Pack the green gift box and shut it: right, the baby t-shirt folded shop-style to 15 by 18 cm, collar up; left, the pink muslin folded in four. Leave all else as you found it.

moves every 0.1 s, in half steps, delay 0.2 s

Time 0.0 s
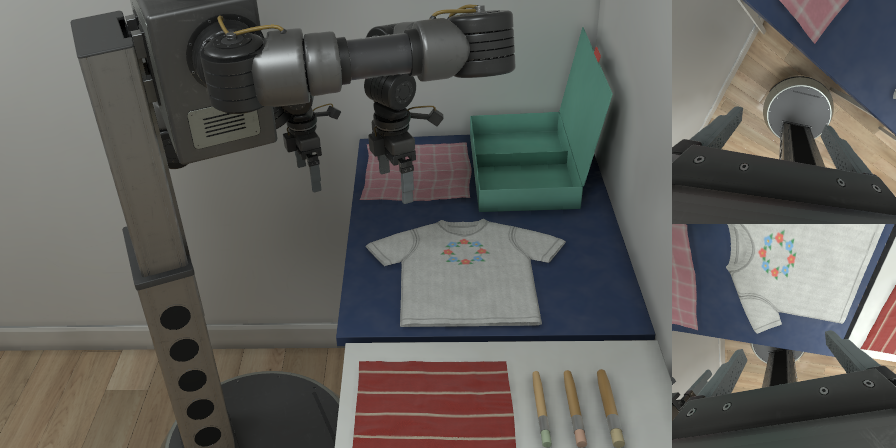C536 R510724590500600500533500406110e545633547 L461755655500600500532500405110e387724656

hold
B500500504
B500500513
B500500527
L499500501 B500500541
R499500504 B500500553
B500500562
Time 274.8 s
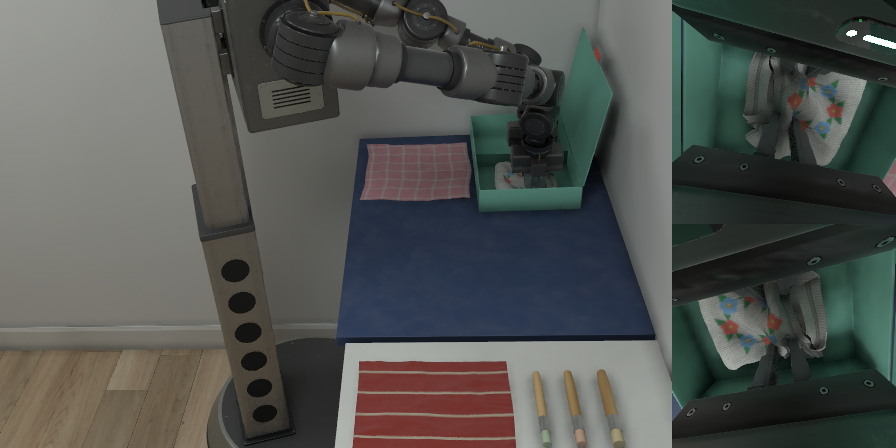C536 R591772645501599514600500494017e560671593 L592771664499599486400500506017e531675677

R500502500 L500502500
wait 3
L499502499
hold
L500502500
hold
L500502500
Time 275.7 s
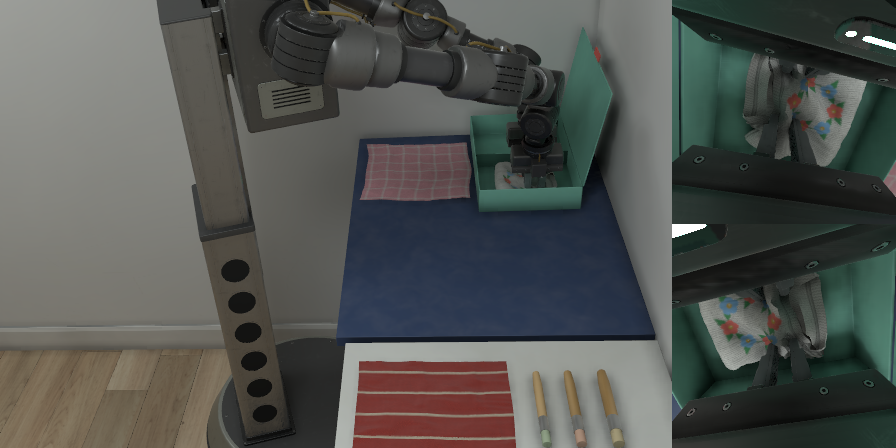C536 R591772645501599514600500494017e560671593 L592771664499599486400500506017e531675677

hold
hold
hold
hold
L500502500
R499502501
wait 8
L499502499
R500502500500500500504 L500500500500500500504
L501494501
hold
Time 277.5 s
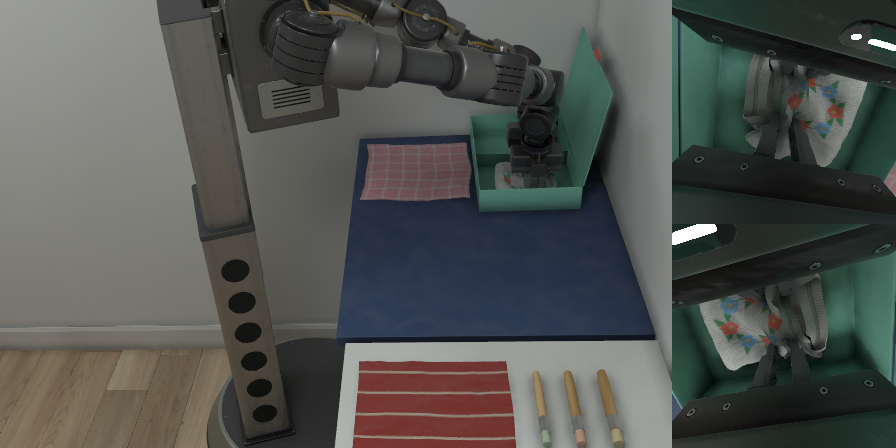C536 R591772645501599514600500494017e559671593 L592771664499599486400500506018e531675677

R500500500 L500500500
hold
L500504500
R500502500
hold
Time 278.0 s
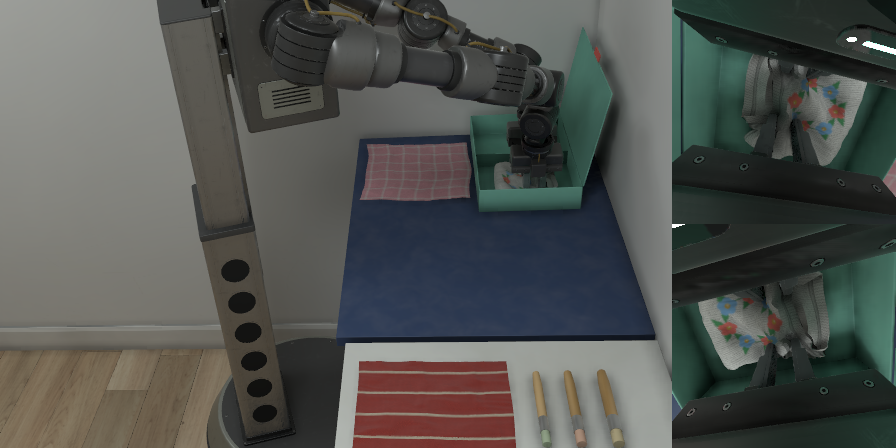C536 R591772645501599514600500494021e560671593 L592771664499599486400500506021e532675677

hold
hold
L500502500
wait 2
R500502500
L497502500
hold
L500502500
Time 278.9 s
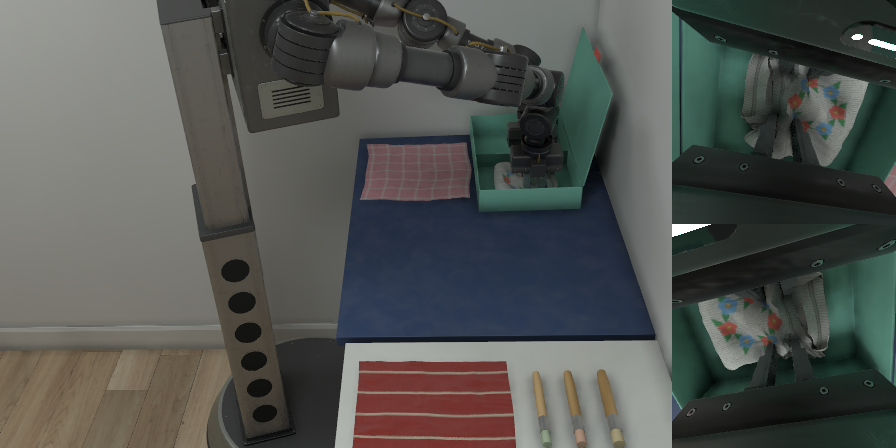C536 R591772645501599514600500494021e559671593 L592771664499599486400500506021e531675677

hold
hold
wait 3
L499502499
hold
hold
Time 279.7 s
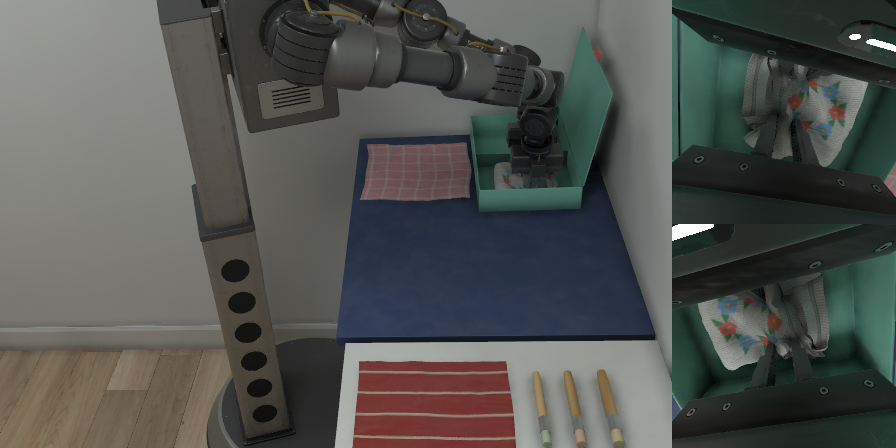C536 R590772645501599514600500494021e559671593 L592771664499599486400500506021e531675677

L500502500
hold
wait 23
R500502500500500500504 L500500500500500500504
L501496501
R500502500500500500508 L501494501500500500508
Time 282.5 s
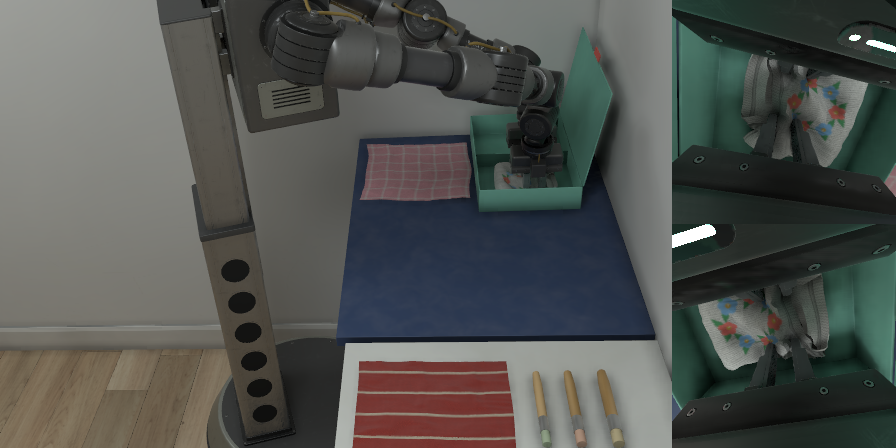C536 R590772645501599514600500494021e559671593 L592771664499599486400500506021e531675677

L500500500
hold
hold
L500502500
hold
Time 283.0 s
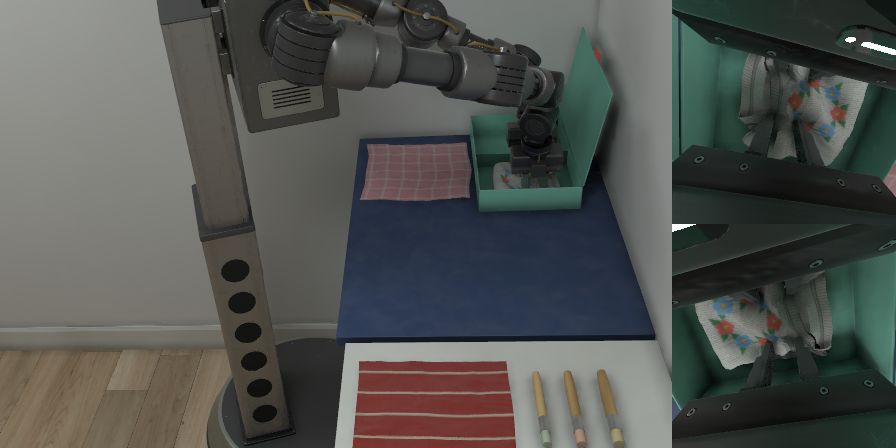C536 R591772645501599514600500494029e559671593 L592771664499599486400500506029e531675677

hold
hold
L500502500
R500502500
hold
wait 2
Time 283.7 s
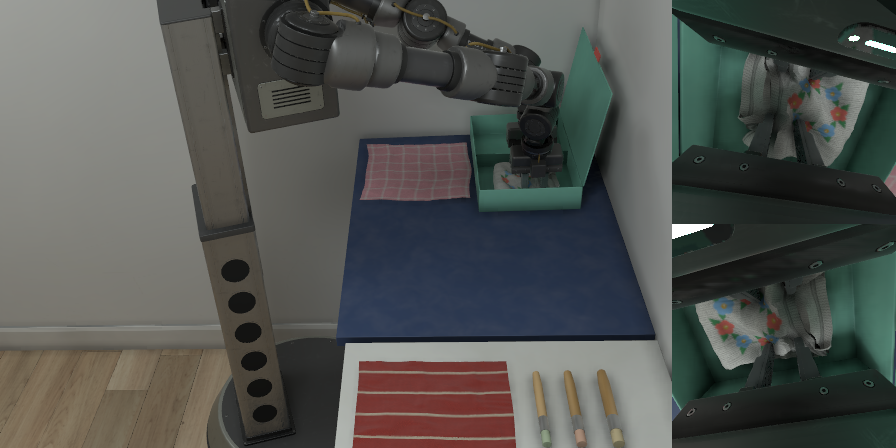C536 R591772645501599514600500494029e559671593 L592771664499599486400500506029e531675677

hold
L497502500
hold
L500502500
hold
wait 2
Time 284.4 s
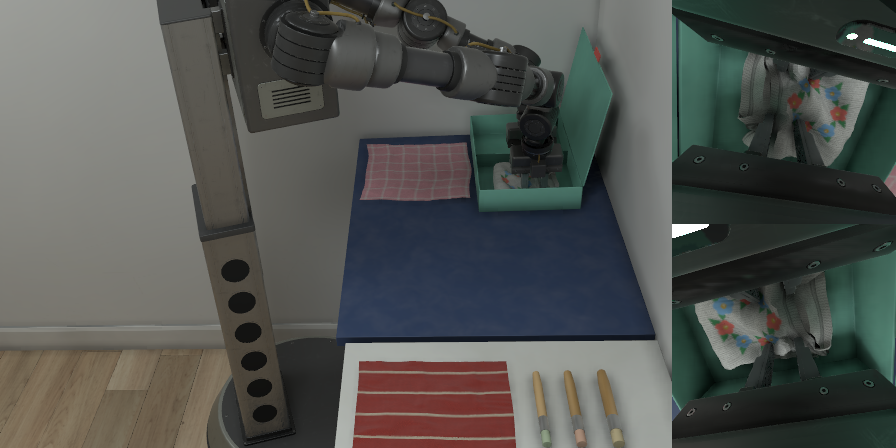C536 R590772645501599514600500494029e559671593 L592771664499599486400500506029e531675677

hold
hold
hold
hold
hold
R501502501
hold
R500502500
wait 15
R500500500
hold
R500502500
hold
hold
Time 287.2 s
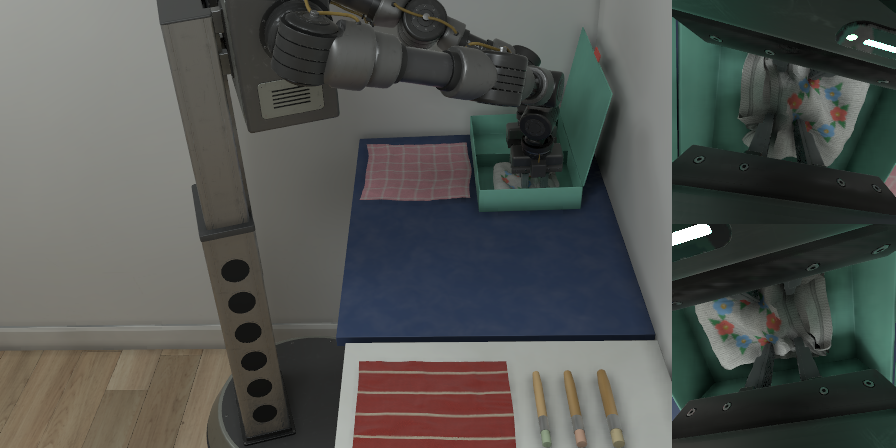C536 R591772645501599514600500494029e559671593 L592772664499599486400500506029e531675677

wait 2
R500502500500500500504 L500500500500500500504
L501496501
R500500500 L501494501
L500500500
hold
R500502500
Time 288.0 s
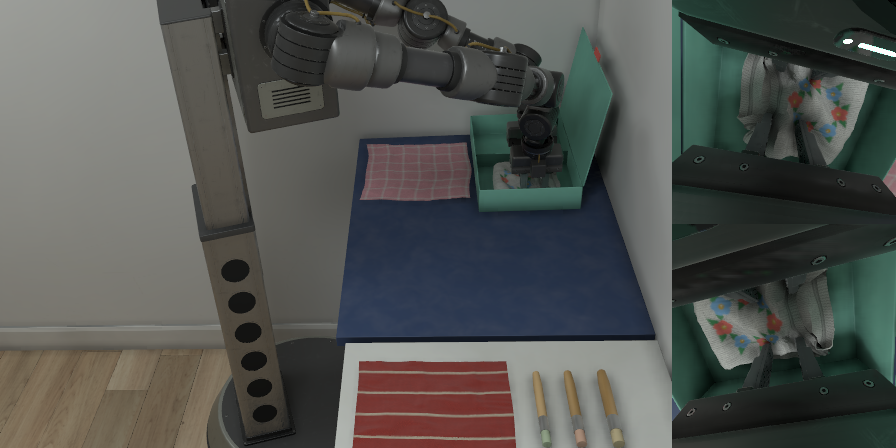C536 R591772645501599514600500494033e559671593 L592771664499599486400500506033e532675677

hold
hold
R500502500500500500507 L500502500500500500507
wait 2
L500500500
R500502500500500500507 L500500500500500500507
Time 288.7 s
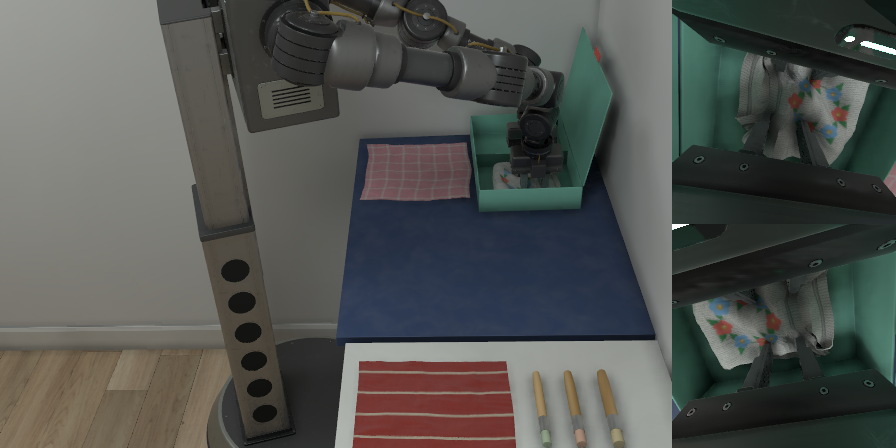C536 R591772645501599514600500494039e559671593 L592771664499599486400500506040e531675677

hold
hold
hold
R500500500499500501508 L500500500500500500507
hold
R500502500500500500500
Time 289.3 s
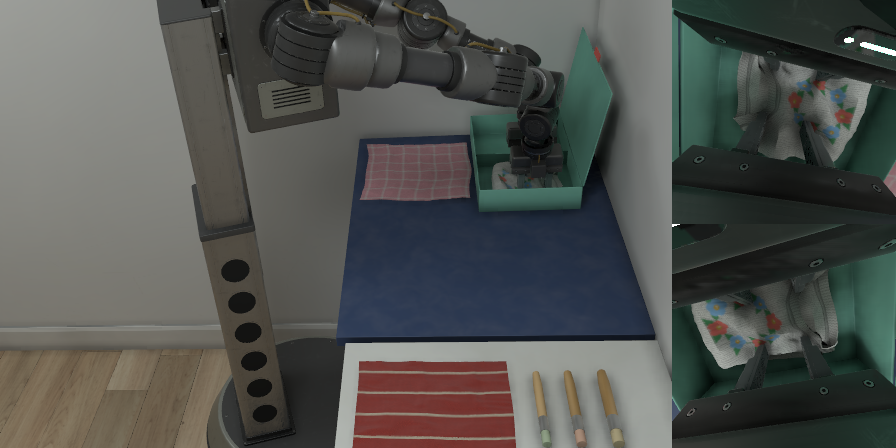C536 R591772645501599514600500494046e559671593 L592771664499599486400500506047e531675677

R500502500
R500502500500500500507 L500502500500500500507
hold
hold
hold
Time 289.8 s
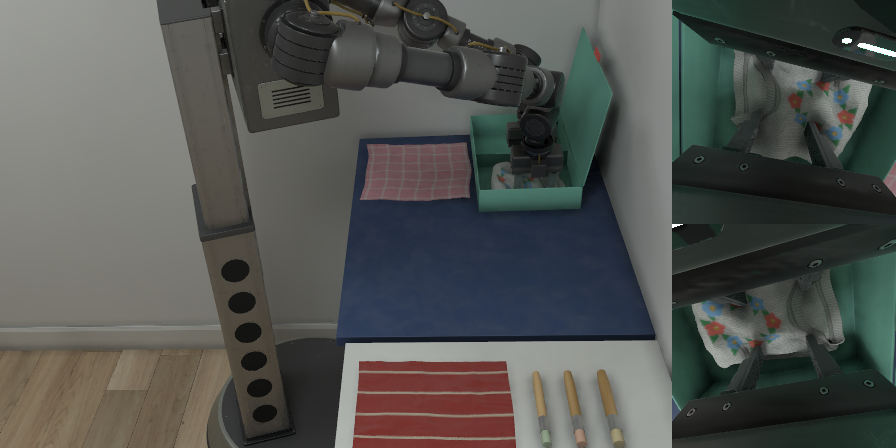C536 R591772645501599514600500494061e559671594 L592771664499599486400500506061e531675677

L500500500
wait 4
R500498500 L500496500
R500486500e500486500 L500484500e500482503
R500468500e500468500 L500468500e500466503
R500452500e501454499 L499452501e503452503
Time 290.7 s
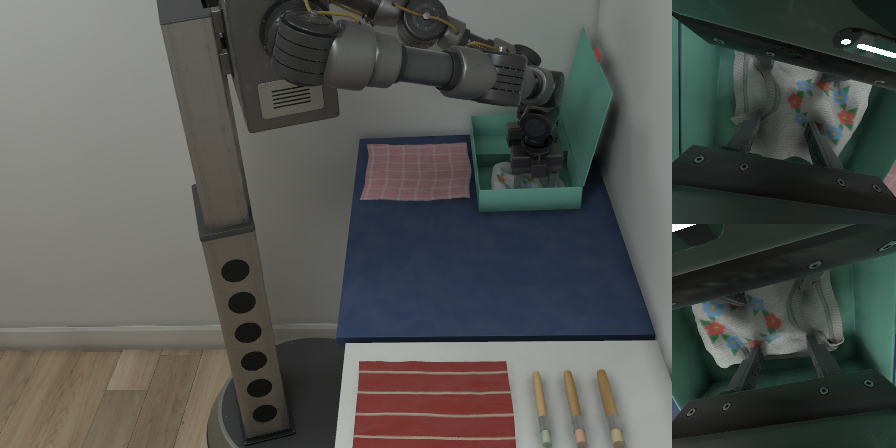C536 R591772645501599513600500494061e559670594 L592771664499599486400500506061e532674677

R497446500e505450494 L497446500e504448504
R500452500e504454496 L499452499e503452503
R500458500e501460499 L500458500e501458501
R500464500e499464501 L500464500e500462500
R500462500e499462501 L500462500e500462500
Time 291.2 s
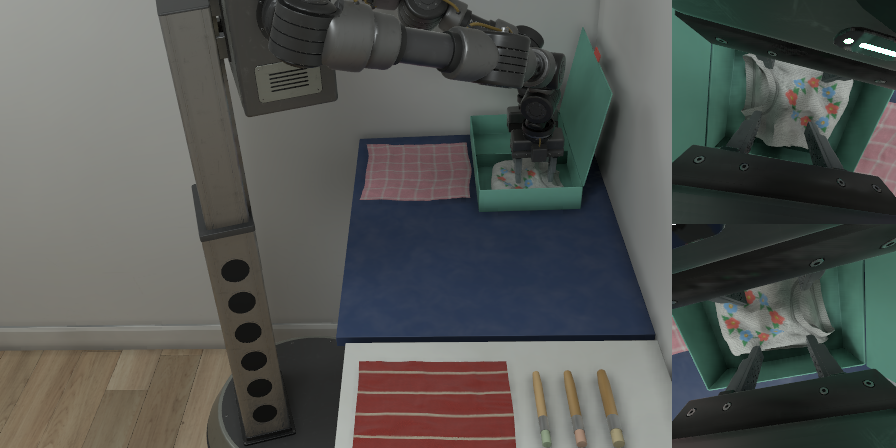C536 R591761645501599513600500494061e560661593 L592760664499599486400500506061e532663678

R500462500e499462501 L500462500e499462499
R499462501e497462503 L500462500e497464497
R499474501e493468507 L499472499e493474496
hold
hold
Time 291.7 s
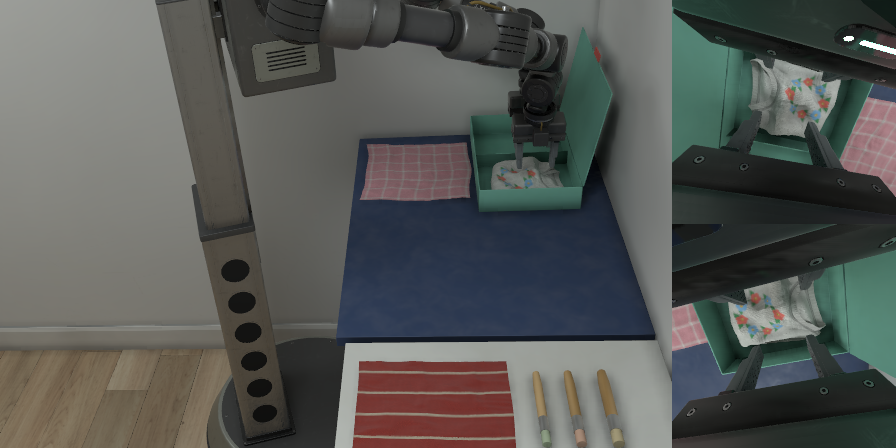C536 R591751646501599514600500494061e559649594 L592749664499599486400500506061e532652677

hold
L501500501
hold
R499498499500500500504 L499498501500500500503
R497496500
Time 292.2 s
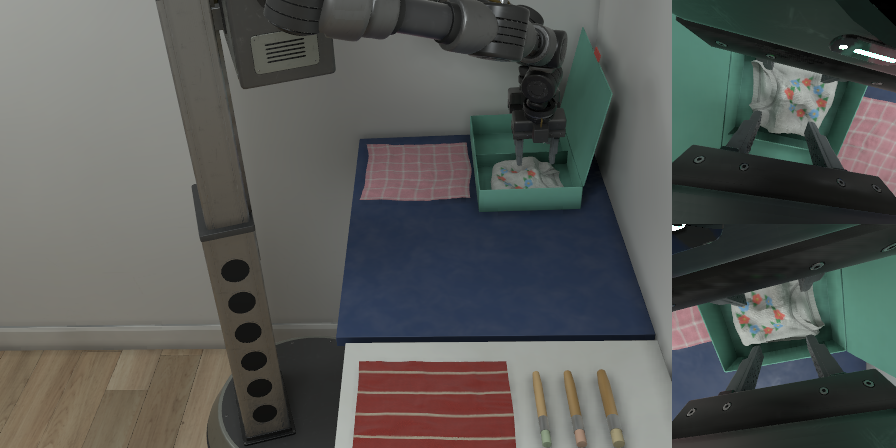C536 R591750646501599513600500494061e559649594 L592749664499599486400500506061e532652677

R496496502500500500511 L497498503500500500510e506488514
R492494503 L493498507
R487492505500502500510 L492496512500502500507
R486488506 L489496512
R485488508503502500504 L488494510499502499503
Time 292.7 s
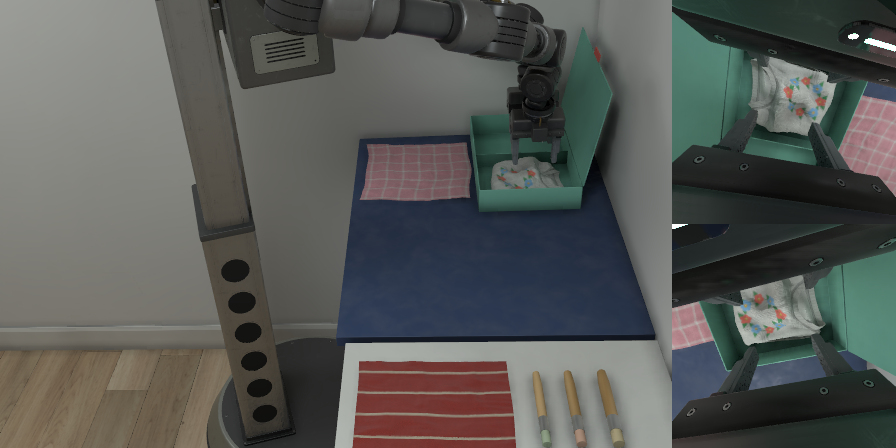C536 R590750646501599513600500494074e559648593 L591749665499599486400500506072e533650679

R487490505 L490494510
R490494505500502500500 L493494507500502500500
hold
hold
hold
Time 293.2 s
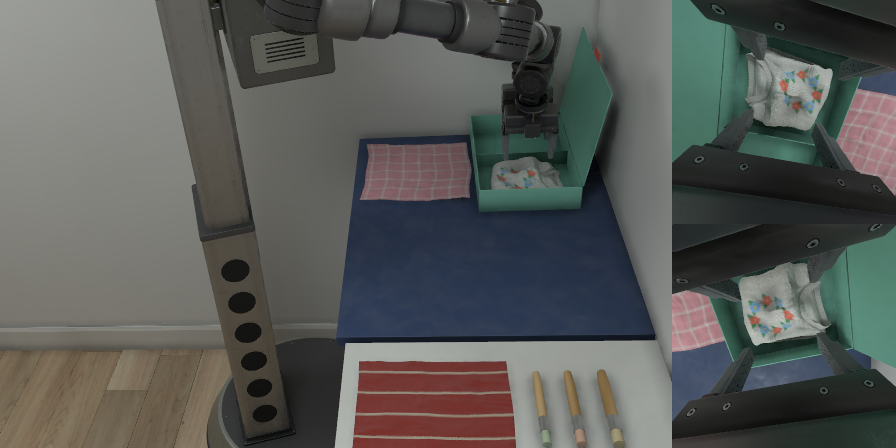C536 R586747647501599514600500492088e561647591 L589747667499599486400500508082e535646688

hold
R500506500 L500504500
R499518501e500520500 L500518500e499520501
R497536500e500538497 L500536500e500538506
R499550499e500550497 L499552501e499552501
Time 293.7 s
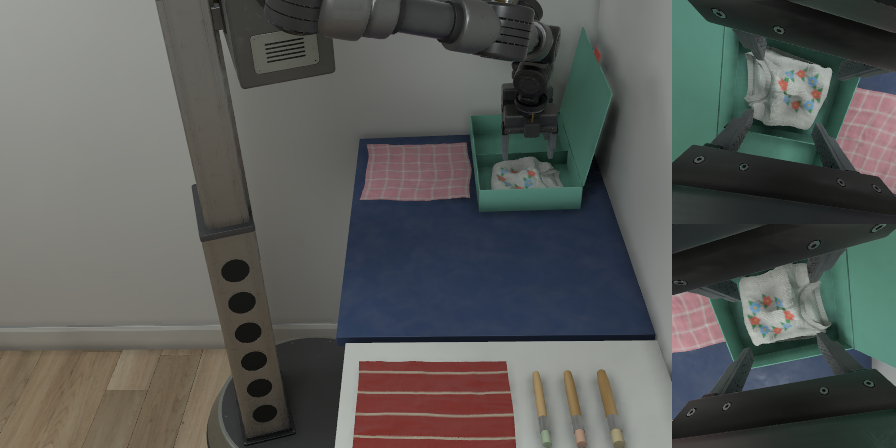C536 R586748647501599514600500492088e560648591 L589748667499599486400500508082e535646688

R503556500e497552503 L501556501e495558490
R500556500e496552504 L500556500e495558490
R497548500e499548501 L500548500e499550499
R500542500e501544499 L500542500e502542504
R500534500e504540496 L500534500e505534513
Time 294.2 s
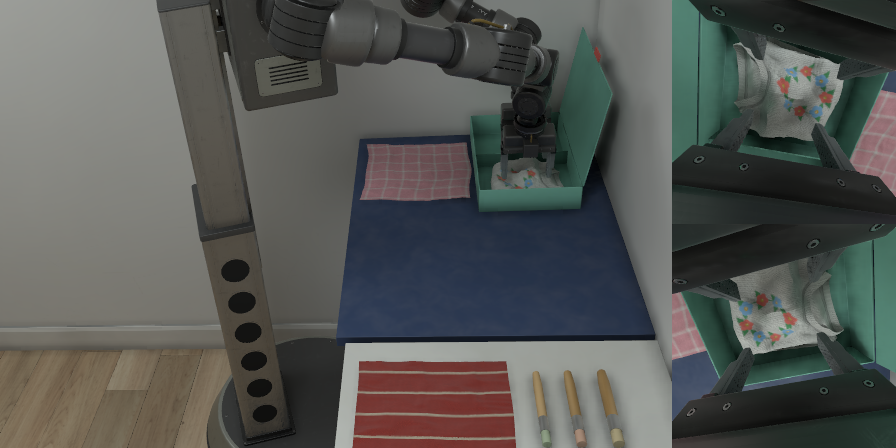C536 R586762647501599514600500492088e560662592 L589763667499599486400500508082e535661687

R500522500e505526494 L500520500e505520513
R500506500 Le502506507
hold
hold
hold
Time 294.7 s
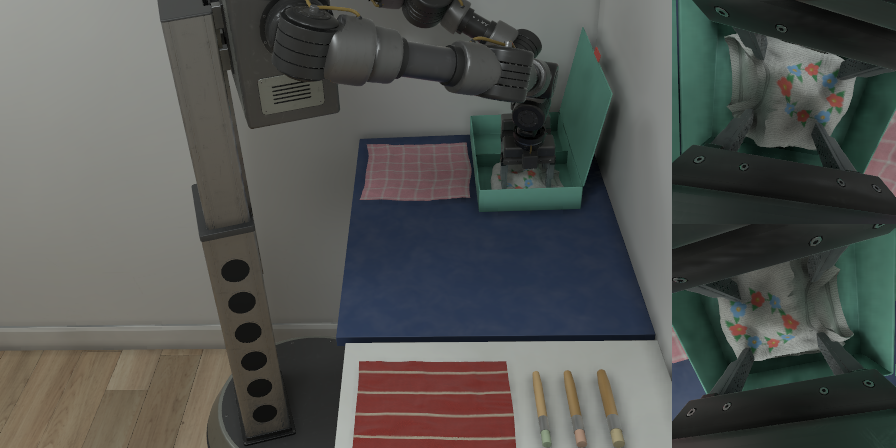C536 R586767647501599514600500492088e561667591 L589767668499599486400500508082e535665689

hold
hold
R500506500 L501506499
R500510500 L499512499
R500516500 L499518499
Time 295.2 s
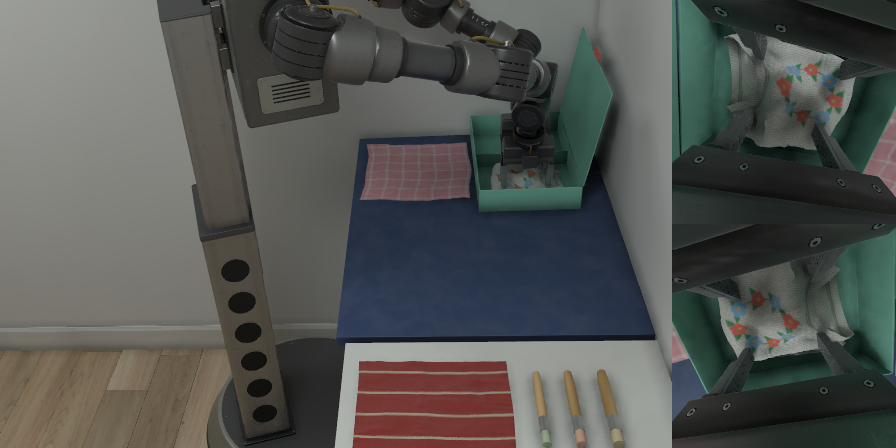C536 R586767647501599514600500492088e561667591 L589767668499599486400500508082e535666688

R500520500 L500522500
R500522500 L501520499
R500516500 L500514500
R501508501 L500508500
R500504500500500500503 L500504500500500500504
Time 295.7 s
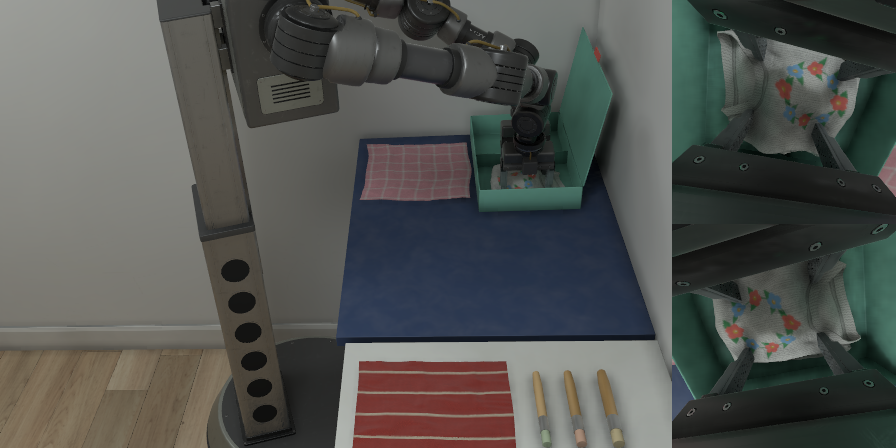C536 R586772647501599514600500492088e559670593 L589772667499599486400500508082e533671683

R499502499 L500502500
R499502499500500500506 L499502501500498500505
R499502499
R497502497500500500503 L497502503500500500504
hold
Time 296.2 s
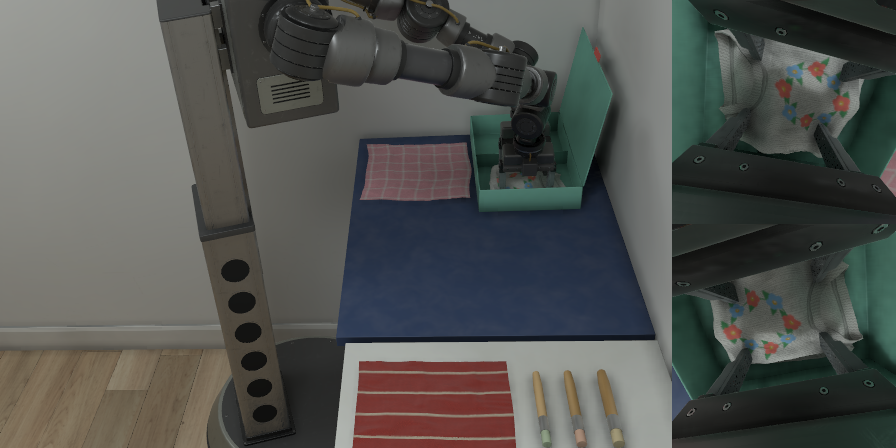C536 R586772647501599514600500492094e559671593 L589772667499599486400500507089e532672682

R497502497500500500503 L497500503501500499504
R497502497
R497502497500500500503 L499500501499500499504
R497502497 L497502500
R497502497499500501504 L497502503500500500504
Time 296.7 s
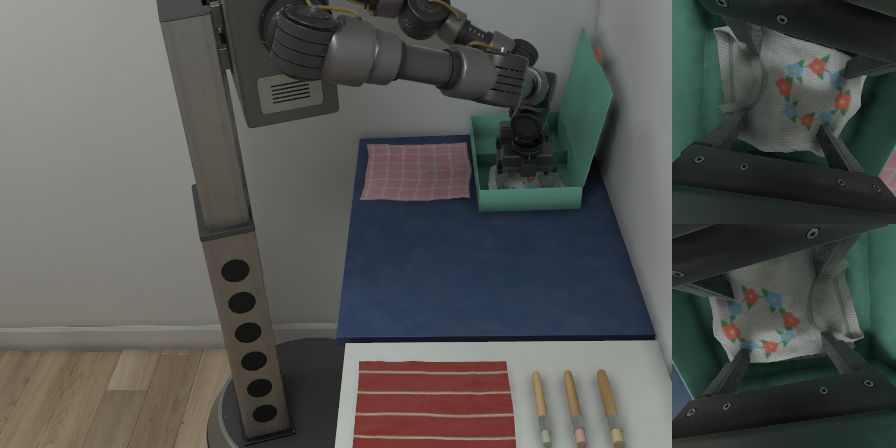C536 R586772647501599514600500492102e559671592 L588772668499599486400500507100e533671684

R497502497
R497502497 L497502500
hold
L499500501
hold
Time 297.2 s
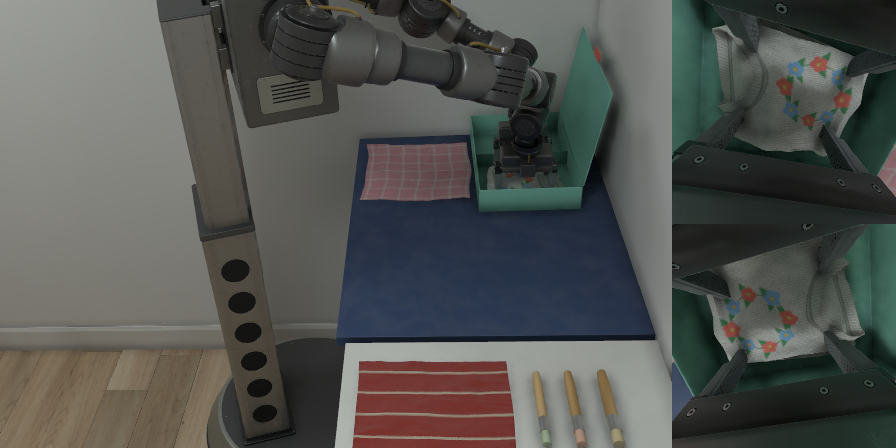C536 R585772646501599514600500492106e559671591 L587772668499599486400500507104e533670686

hold
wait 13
R499494499e500494497 L500494500e499494499
R499480499e500480497 L500480500e499480499
R500464500e501462499 L500464500e500462503
R500450500e504452496 L500450500e503448511
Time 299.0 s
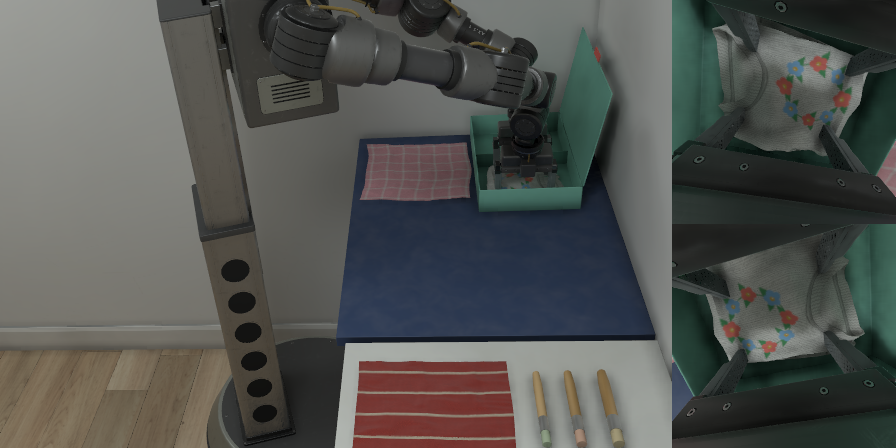C536 R585771646501599514600500492106e559669591 L587771668499599486400500507104e534668686

R500448500e504452496 L499448501e503448511
R500452500e501456496 L499452501e503454506
R500458500e500458497 L499458499e500458500
R500460500e500460500 L500460497e500460497
R500462500e500460500 L501462499e500462497
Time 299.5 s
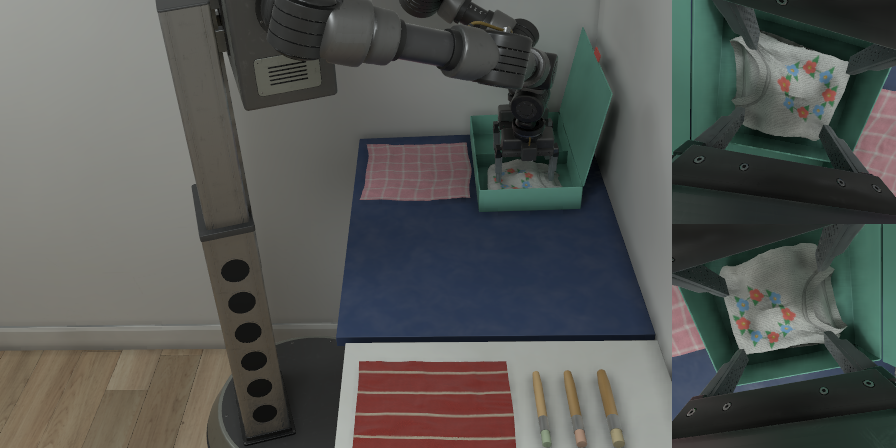C536 R585760646501599514600500492106e560659590 L587760668499599486400500508104e534658688

R499470501e497466503 L500470500e497470492
Re495478506 L499484501e494486486
Le494496489
hold
R500498500
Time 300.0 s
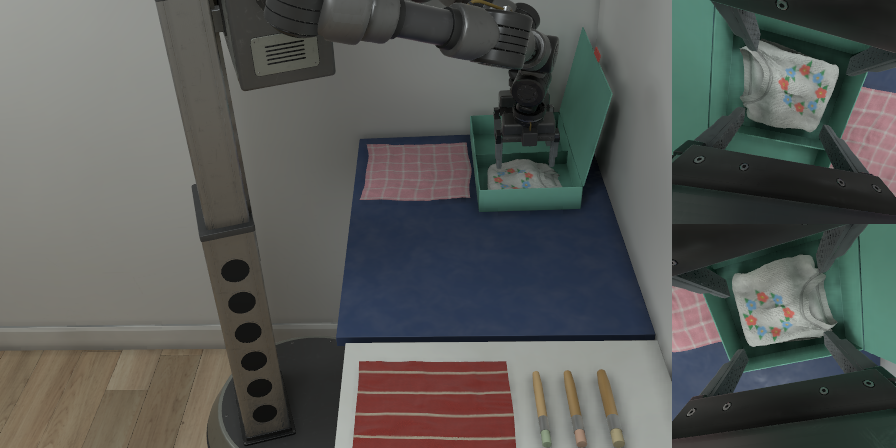C536 R585752646501599514600501492106e559650592 L587752668499599486400500508104e533650686

hold
R500498500
R499496499 L500496500
R494492495 L500494500
R490484488 L500490500
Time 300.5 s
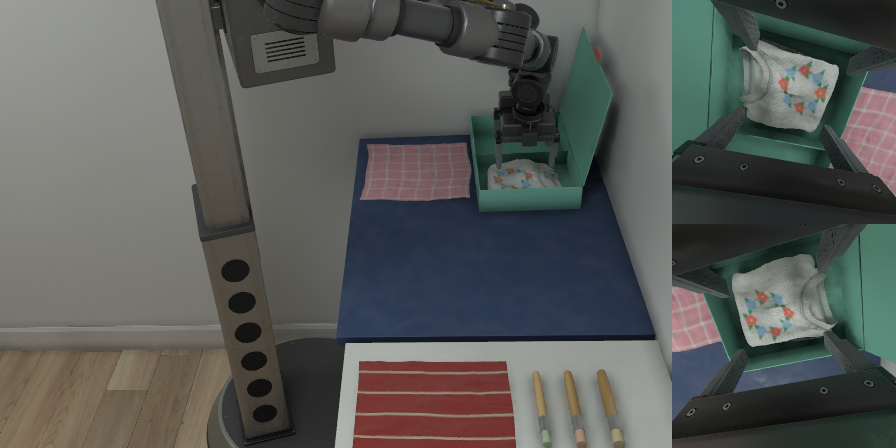C536 R585752646501599514600500492106e559650592 L587753668499599486400500508104e533650686

R482476478 L499486499500500497500
R474468470 L500480497
R466466463 L501474496500502497500
R460472457500500500496 L500472494500502497500
R456482453 L498474493
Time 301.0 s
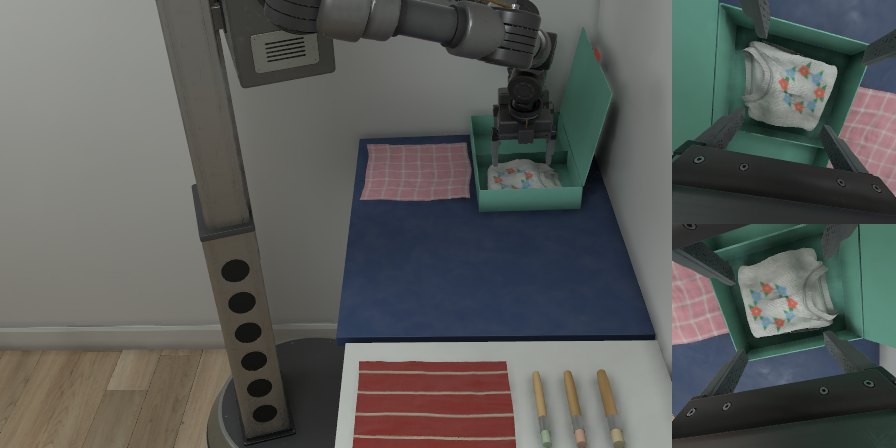C536 R582748642501599514600500492106e562647583 L587750668501599486400502508104e535647691

R452492452501500501487 L500476492500500497500
R450498451 L500478489500502497500
R447502448500500500491 L501480490498502496489
R443502447 L500484489500502494500
R439502445499500501492 L498486484500502492479
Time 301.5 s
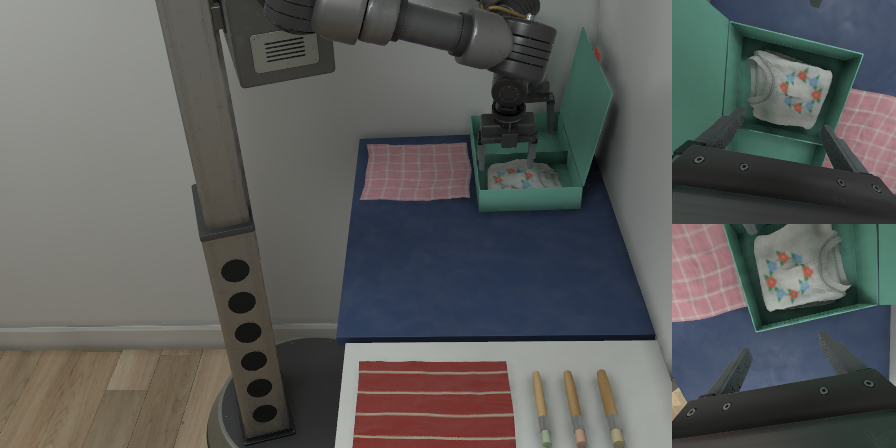C536 R570744630501599514600500492093e565646566 L588743666503599486400504509104e537641697

R437500444e496502446 L497484480500502492500
R433500440500500500491 L495484479498502493490
R430502440 L493486472498504493500
R427502437500500500492 L493488469500504492489
R423502436 L493488466500502492500
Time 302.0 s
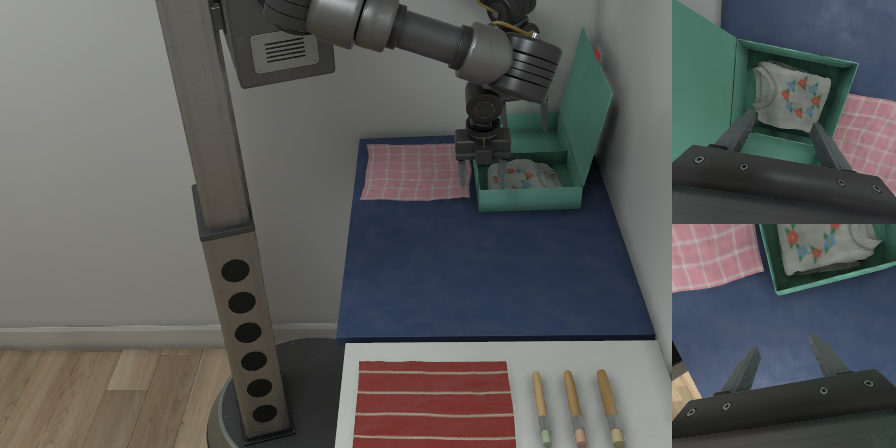C536 R553744615502599514600499492067e562649549 L587739661509598485401511511073e537637702

R422502435500500500491 L492488465500502492490
R416504432e477514446 L490490461500502492500
R419502435499500501494 L490492461500502492492
R423502439 L490494464498502493500
R441502452 L492496471498502496500
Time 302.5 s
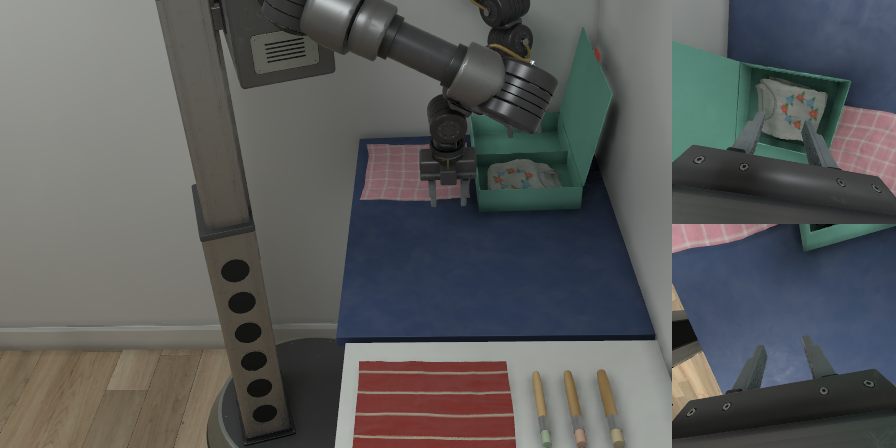C536 R533744598502599514600499492045e556653535 L585736652517597485403519513046e538636701

R459502467 L495498479500502497500
R478500482 L497500489
L498500496
R499500499500500500497 L500500500500500500497
hold
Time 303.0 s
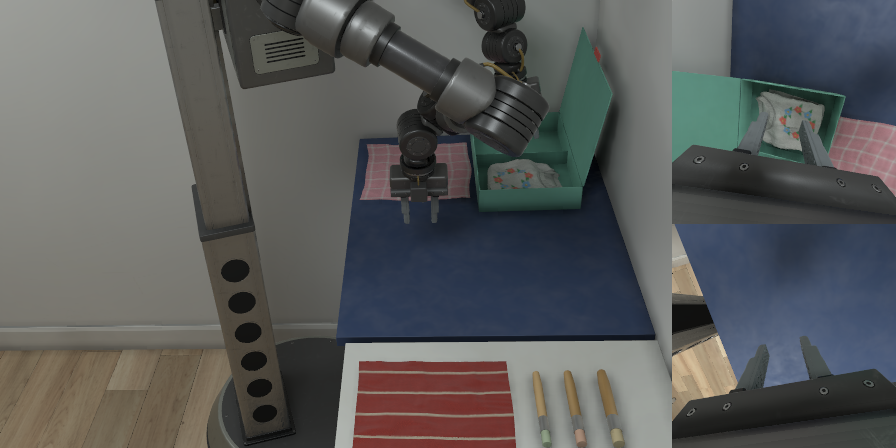C536 R521745589501599514600500492044e552656528 L583736646520597485404522515044e538636699

hold
hold
hold
hold
hold
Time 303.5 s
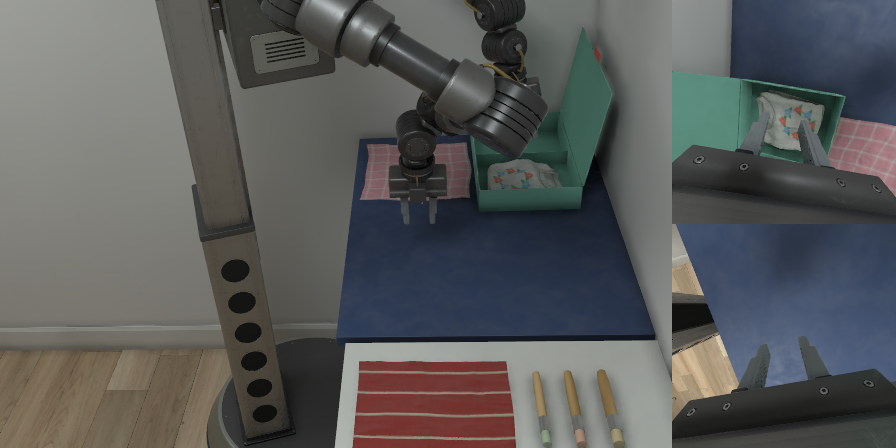C536 R521745588501599514600500492041e552656527 L583736646520597485404522515041e538636699

hold
L497500494497500500500
L491504478493496499500
L484508455487492499500
L477510431480488498500
L470506409472482498500e484552502
L467498392463474498500e478566506
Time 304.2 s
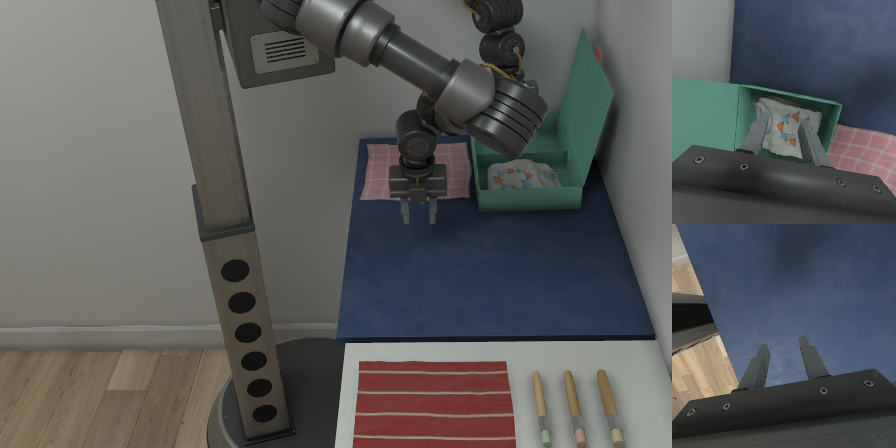C536 R521745589501599514600500492041e552656528 L581737640521596479403523510041e537640699

L468488385458466498500e470576505
L472474383452458499500e463584504
L480458390448448503500e455590504
L490444408444436507500e446594504
L502436439442426512500e437598506
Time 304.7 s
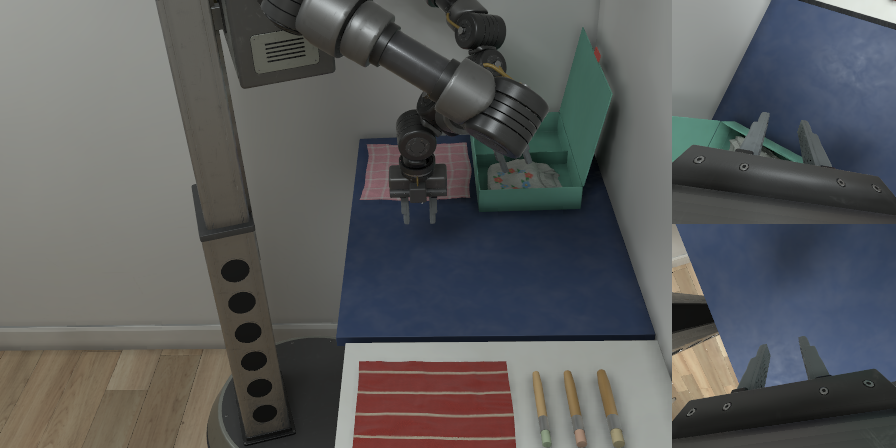C536 R521745588501599514600500492041e552656527 L574735615530585457405523479041e531655699

L516434477443416517500e424602505
L526440519444410524500e415600503
L530456561444402530500e407596503
L524478603450398536500e398588503
L510504636453394541500e392580501
